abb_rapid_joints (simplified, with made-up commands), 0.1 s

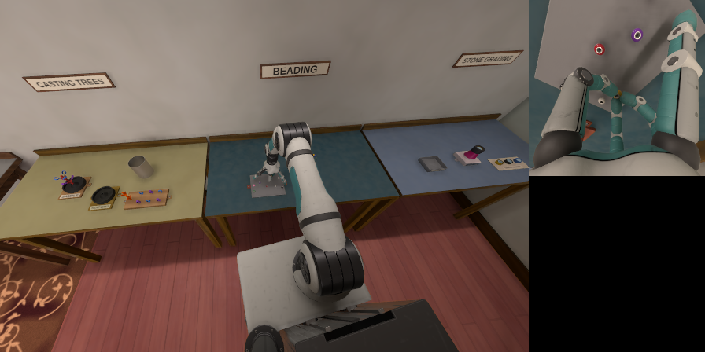R joints 4 74 72 0 34 21, 672 -41 825, 0 0 -100, 90 -43 0, 9, tips 0 -12 132, 101 -32 139, 7 10 132, -8 10 132, -94 -30 143. Torso joints 863. Camera 15 169 1799, 56 -14 -81, -24 -97 0
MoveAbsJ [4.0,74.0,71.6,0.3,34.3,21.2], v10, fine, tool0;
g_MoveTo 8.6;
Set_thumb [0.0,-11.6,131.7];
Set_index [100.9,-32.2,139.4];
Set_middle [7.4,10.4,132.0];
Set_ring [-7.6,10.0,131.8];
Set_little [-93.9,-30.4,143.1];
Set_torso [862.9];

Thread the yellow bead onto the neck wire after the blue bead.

MoveAbsJ [5.4,68.3,75.7,0.1,36.0,20.0], v300, fine, tool0;
g_MoveTo 0.0;
Set_thumb [0.0,-5.5,127.0];
Set_index [99.4,-31.9,140.3];
Set_middle [4.2,5.3,127.6];
Set_ring [-3.8,4.8,127.6];
Set_little [-91.3,-29.6,144.1];
